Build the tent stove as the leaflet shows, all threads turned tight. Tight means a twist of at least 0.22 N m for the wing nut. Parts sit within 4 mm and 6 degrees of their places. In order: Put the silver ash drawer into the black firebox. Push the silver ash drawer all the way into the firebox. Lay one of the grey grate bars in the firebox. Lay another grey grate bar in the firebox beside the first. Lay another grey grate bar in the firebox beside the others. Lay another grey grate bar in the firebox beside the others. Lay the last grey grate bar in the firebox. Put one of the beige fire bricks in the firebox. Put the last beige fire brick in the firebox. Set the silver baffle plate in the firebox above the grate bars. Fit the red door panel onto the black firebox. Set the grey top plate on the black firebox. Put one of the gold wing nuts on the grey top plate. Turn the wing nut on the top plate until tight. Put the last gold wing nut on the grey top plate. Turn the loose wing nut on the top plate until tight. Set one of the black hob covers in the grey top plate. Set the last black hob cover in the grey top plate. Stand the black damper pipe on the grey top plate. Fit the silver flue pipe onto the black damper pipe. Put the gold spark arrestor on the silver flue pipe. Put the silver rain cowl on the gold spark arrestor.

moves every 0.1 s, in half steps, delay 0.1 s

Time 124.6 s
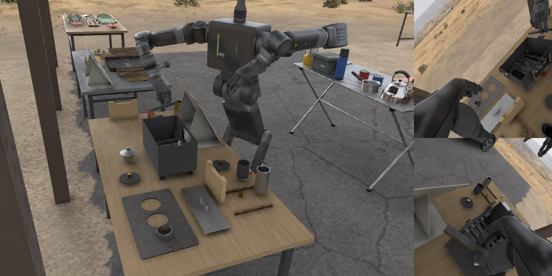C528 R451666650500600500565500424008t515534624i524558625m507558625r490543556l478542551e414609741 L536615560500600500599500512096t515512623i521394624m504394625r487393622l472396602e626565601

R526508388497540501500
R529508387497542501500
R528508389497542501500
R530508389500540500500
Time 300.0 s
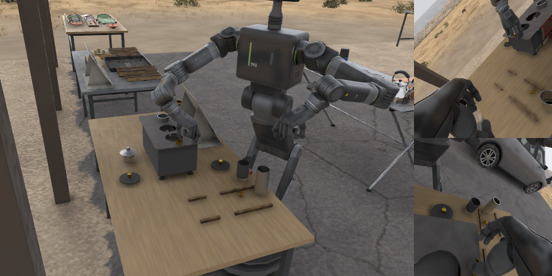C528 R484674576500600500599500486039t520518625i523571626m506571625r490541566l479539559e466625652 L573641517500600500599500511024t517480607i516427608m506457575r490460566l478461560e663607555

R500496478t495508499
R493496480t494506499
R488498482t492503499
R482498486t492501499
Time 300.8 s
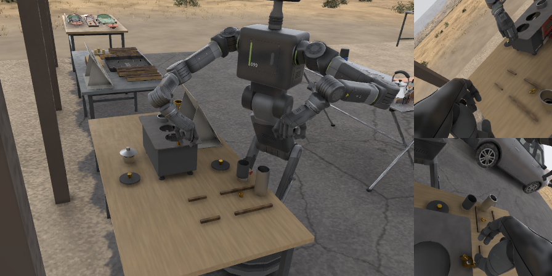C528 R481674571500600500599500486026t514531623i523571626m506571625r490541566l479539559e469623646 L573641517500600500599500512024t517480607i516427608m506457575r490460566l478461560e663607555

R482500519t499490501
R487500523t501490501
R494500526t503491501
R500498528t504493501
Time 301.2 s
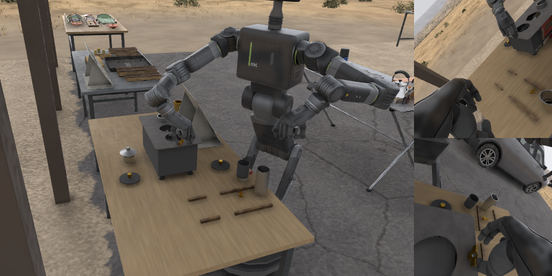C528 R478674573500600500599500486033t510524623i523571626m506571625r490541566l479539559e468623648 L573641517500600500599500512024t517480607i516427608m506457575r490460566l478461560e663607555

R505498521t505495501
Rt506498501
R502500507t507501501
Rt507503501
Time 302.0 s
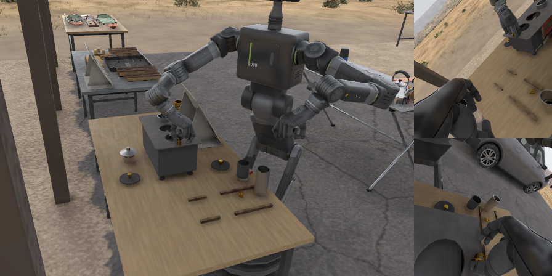C528 R478675576500600500599500486038t516518625i523571626m506571625r490541566l479539559e466624652 L573641517500600500599500511024t517480607i516427608m506457575r490460566l478461560e663607555

R506498507t502505499
R513498511t502505499
R519498512
R522498509
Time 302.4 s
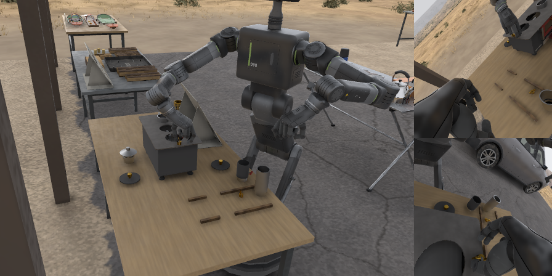C528 R479675577500600500599500486036t516520625i523571626m506571625r490541566l479539559e466625653 L573641517500600500599500511024t517480607i516427608m506457575r490460566l478461560e663607555

R523498501t501505499
R524498494
R520498488t500506499
R515498484
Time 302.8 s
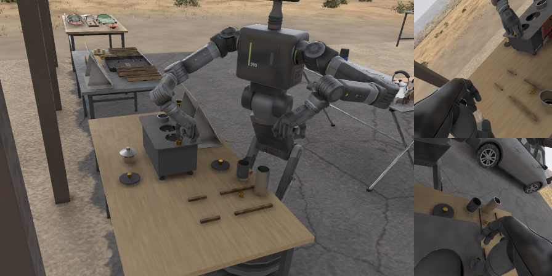C528 R483675577500600500599500486036t517521625i523571626m506571625r490541566l479539559e466626653 L573641517500600500599500511024t517480607i516427608m506457575r490460566l478461560e663607555

R507496481t498506499
R502496477
R495496479t496504499
R490498481
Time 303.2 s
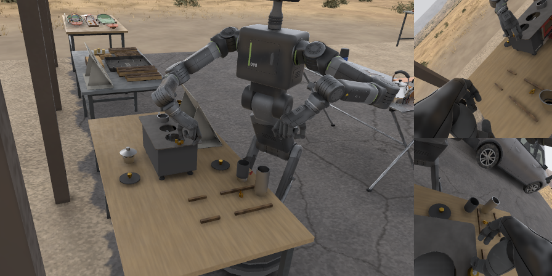C528 R485675574500600500599500486032t519525624i523571626m506571625r490541566l479539560e468625650 L573641517500600500599500511024t517480607i516427608m506457575r490460566l478461560e663607555

R484498485t494500500
R478498489t494498501
R476498495t494496501
R475498503t494493501
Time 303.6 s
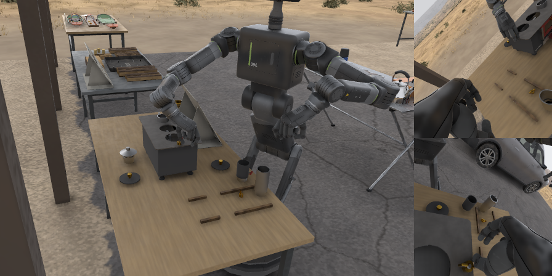C528 R483675571500600500599500486027t517530623i523571626m506571625r490541566l479539559e470624646 L573641517499600500599500512024t517480607i516427608m506457575r490460566l478461560e663607555

R475500510t496492501e492490503
R476500517t497490501
R481500521t499490501
R489498524t502491501
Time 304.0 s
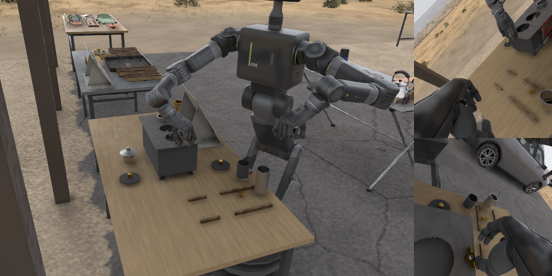C528 R479675571500600500599500486030t511527624i523571626m506571625r490541566l479539559e469622646 L573641517500600500599500512024t517480607i516427608m506457575r490460566l478461560e663607555

R496498526t503493501
R503498525t505495501
R508498523t506497500
R514498520t507499500
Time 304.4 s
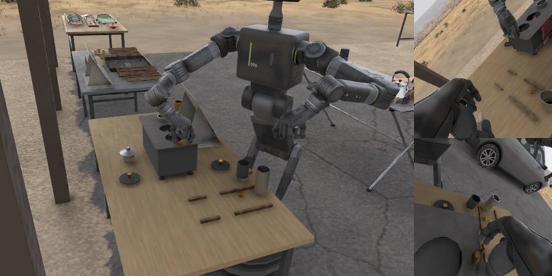C528 R478675575500600500599500486038t510518625i523571626m506571625r490541566l479539559e466623651 L573641517500600500599500511024t517480607i516427608m506457575r490460566l478461560e663607555

R518498515t507501500
R520496510t506504500
R512488509t505506500
R501480513t504507500
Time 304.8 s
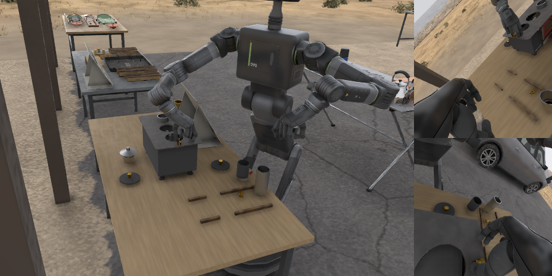C528 R481675578500600500599500486041t515515625i523571626m506571625r490541566l479539560e465625654 L573641517500600500599500511024t517480607i516427608m506457575r490460566l478461560e663607555

R490474509500508500500t502508500
R487476501500518500500t501507499
R480482490500530500500t499504499
R475490486498536499500t497500500
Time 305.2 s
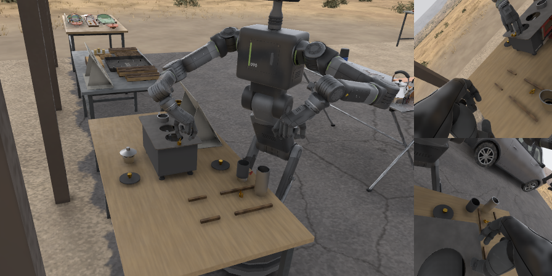C528 R480671579500600500598500481034t518523625i523571626m506571625r490541566l479539559e464624656 L573641517500600500599500511024t517480607i516427608m506457575r490460566l478461560e663607555

R474496484498536499500
R477498487500534500500t498498500
R488498493500522500500
R494496498
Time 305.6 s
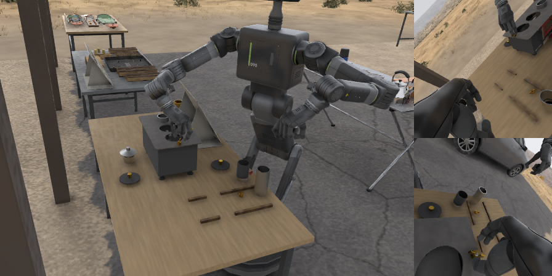C528 R476670575500600500591500459034t516523624i523571626m506571625r490541566l479539560e463624658 L573641517500600500599500511024t517480607i516427608m506457575r490460566l478461560e663607555

hold
hold
hold
R499504504500492500500
R499508504500486500500
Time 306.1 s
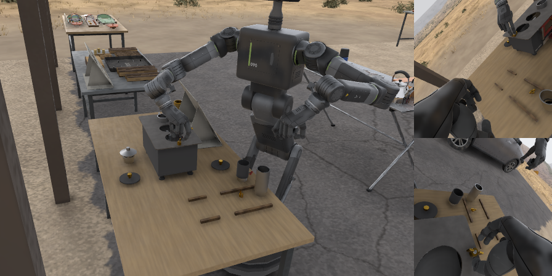C528 R475670575500600500589500455034t515522624i523571626m506571625r490541566l479539559e462624659 L573641517500600500599500511024t517480607i516427608m506457575r490460566l478461560e663607555

R500516504500484500500
R501522503500488500500
R501526503
R501524503
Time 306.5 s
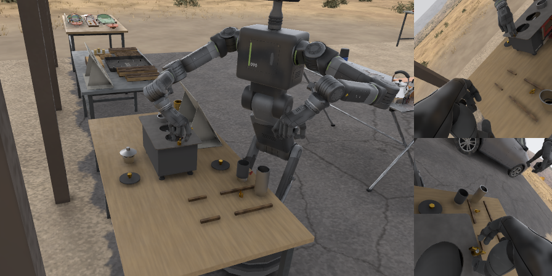C528 R475673575500600500593500463034t515522624i523571626m506571625r490541566l479539559e464625656 L573641517500600500599500511024t517480607i516427608m506457575r490460566l478461560e663607555

R499514504
R499504504
hold
hold
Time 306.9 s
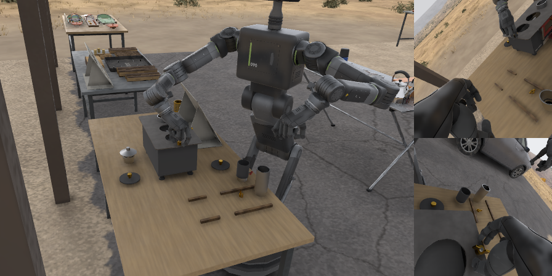C528 R475676575500600500593500464034t515522624i523572626m506571625r490541566l479539560e465626656 L573641517500600500599500511024t517480607i516427608m506457575r490460566l478461560e663607555

Rt500505500i500494500m501495500
hold
Ri500494500m500495500
Rt499504500i500499499m500495500
Rm500495500
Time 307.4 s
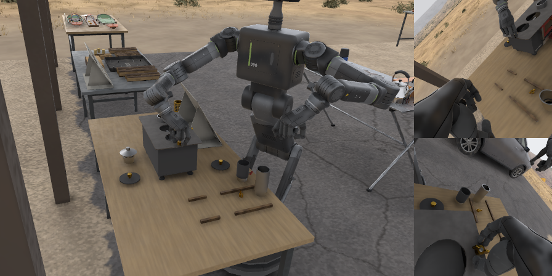C528 R475676575500600500593500463025t516527624i523566626m507566625r490541566l479539560e465626656 L573641517500600500599500511024t517480607i516427608m506457575r490460566l478461560e663607555

Rt500504500i500501500m500495500
Rt500504500i500501500m500495500
Rt500504500i500501500m500495500
Rt500504500m500500499
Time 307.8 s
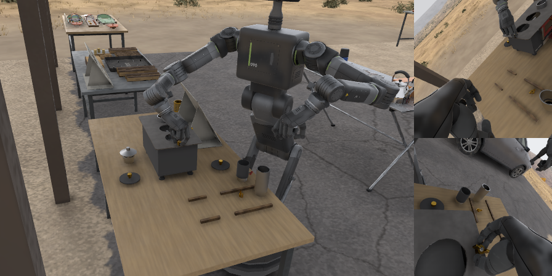C528 R475676575500600500593500463018t515531624i523567625m506561626r490541566l479539560e465626656 L573641517500600500599500511024t517480607i516427608m506457575r490460566l478461560e663607555

Rt500501500m500499499
Rt501516494i499492498m499491496r500500499l500501499
Rt504531485i498484495m499483492r500500497l501500497
Rt505540477i498480493m498478488l501500497
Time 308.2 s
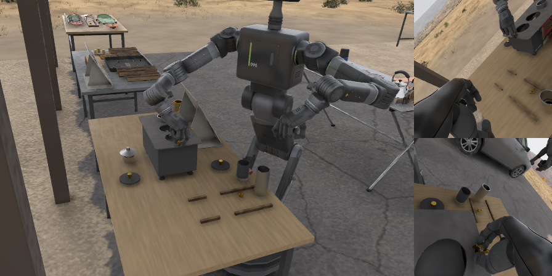C528 R475676575500600500593500463011t516535624i523562624m506559625r490541565l478539559e465626656 L573641517500600500599500511024t517480607i516427608m506457575r490460566l478461560e663607555

Rt504538479i498486495m498477488r500500497l501501497
R503498503500520500500r500500497l501501497e490500520
R503498503500558500500m498477487r500500497
R501498503500590500500t504538478r500500497l500500498
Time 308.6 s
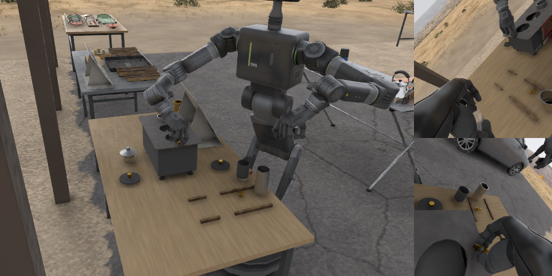C528 R475676575500600500590500456008t517536623i522559623m506559625r490541561l479540555e464626657 L573641517500600500599500511024t517480607i516427608m506457575r490460566l478461560e663607555

R501498503500602500500t503535482i499489496m499480489r500500497l500500498
R500498500500604500500t503533483l500500498
R500498500498602499500t503529486i500492497m500481490r500501497l500501498e501524554
R498500499498602499500t506529486i499493497e513536537
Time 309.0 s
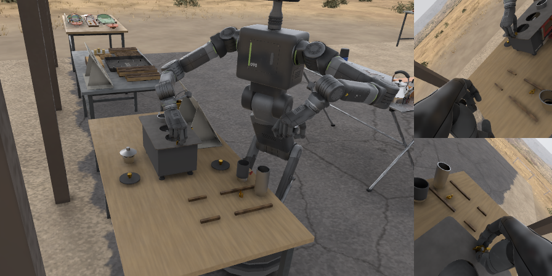C528 R475676575500600500544500410008t512536623i522558623m506560625r490540558l479540552e460629672 L573641517500600500599500511024t517480607i516427608m506457575r490460566l478461560e663607555

R496498499500604500500t509533483i499492496m501479488
R490498498500606500500t510537480i499493497m505477487r499501499l500501499
R489498500500608500500t511539478i499493497m503476486
R491498501500610500500t513539478r499502499l500501500
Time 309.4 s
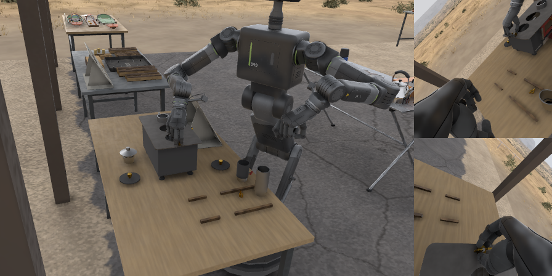C528 R476676575500600499479499402006t508536623i522554622m505560625r490542556l478541551e463636676 L573641517499600500599500512024t517480607i516427608m506457575r490460566l478461560e663607555

R490498503502610501500i499495498m498474485
R490498505502592501500
R489498506502556501500t521538479i499498499m496472484
hold
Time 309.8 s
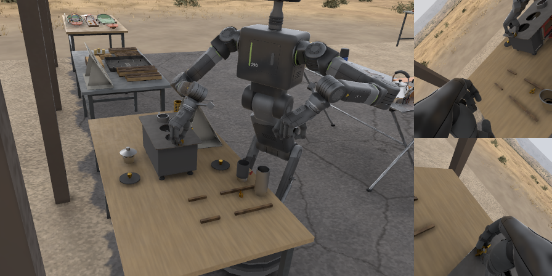C528 R476676574500600498425499433005t504537622i522551621m509562626r490543556l478542551e472644668 L573641517499600500599500512024t517480607i516427608m506457575r490460566l478461560e663607555

Rt522539477
hold
Rt517533483m498477488
Rt507513496i500498499m499491496
Rt499500500i500500499m499500500
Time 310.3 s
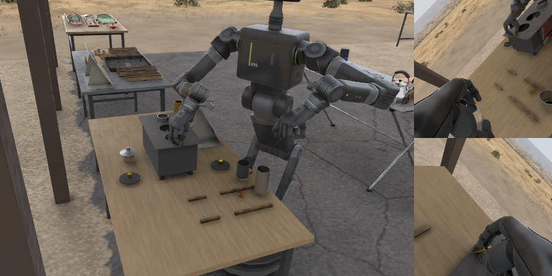C528 R476676574500600498423499437007t508536623i522554622m508561626r490543556l478542551e473645667 L573641517500600500599500511024t517480607i516427608m506457575r490460566l478461560e663607555

Rt499499500i500501500m499501500
Rt500499500i500502501m500501500
Rt501499500i500503501m500502500
Rt502495499i500507501m500504499r500499501l500500501
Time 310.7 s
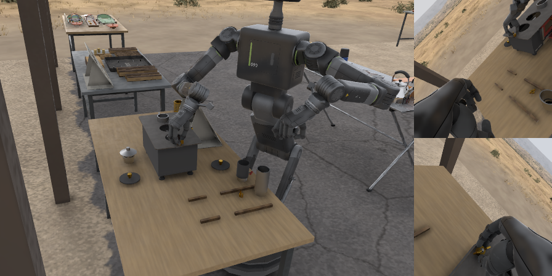C528 R475676574500600498422499437012t506533623i523555622m507564626r490543556l478542551e473645666 L573641517500600500599500511024t517480607i516427608m506457575r490460566l478461560e663607555

Rt505487501i501518503m499510499r500498504l500498504
Rt506489501i500521503m499510499r500499503l501497504
Rt505494501i500511501m499505499r500499506l500499503
Ri500501500m500499500l500500502
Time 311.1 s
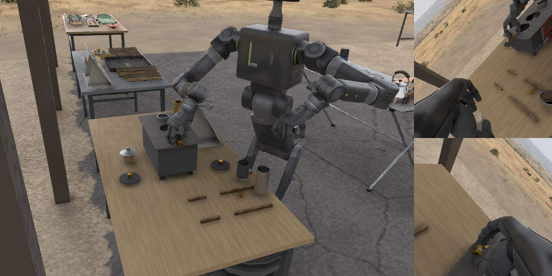C528 R474676575500600499422499438038t512522624i523576625m506574625r490541559l478540554e473645667 L573641517500600500599500511024t517480607i516427608m506457575r490460566l478461560e663607555

R502488501t502501500i501495500r500500504
R501476503r500500502l501500502
R501462503r500500502
R500458504l500500502
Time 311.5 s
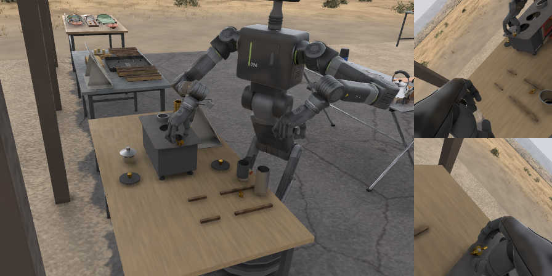C528 R475673575500600499422499438035t515522624i524572625m506572625r490541564l478540557e473644666 L573641517500600500599500511024t517480607i516427608m506457575r490460566l478461560e663607555

R499456502l500500502
R499464504r500499501
R501476503
Rl501499501
